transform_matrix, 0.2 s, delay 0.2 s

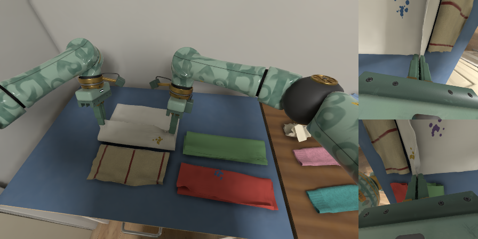R 481 22 845, -38 19 -91, 90 -13 -41, 2. L 514 265 847, -41 -1 -91, -91 12 41, 2. Base. Head 0 52. Camera 173 0 1292, 62 0 -79, 0 -100 0
right matrix: 0.197 0.903 -0.381 0.481 0.973 -0.133 0.188 0.022 0.119 -0.408 -0.905 0.845; gripper: 0.002
left matrix: -0.105 -0.905 -0.411 0.514 -0.993 0.119 -0.008 0.265 0.056 0.407 -0.912 0.847; gripper: 0.002
base: 0.000 0.000 0.000
head: 0.002 0.907

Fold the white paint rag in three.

right matrix: 0.210 0.845 -0.492 0.504 0.971 -0.121 0.207 0.024 0.115 -0.521 -0.846 0.821; gripper: 0.004
left matrix: -0.097 -0.841 -0.532 0.537 -0.994 0.112 0.004 0.265 0.056 0.529 -0.847 0.821; gripper: 0.004
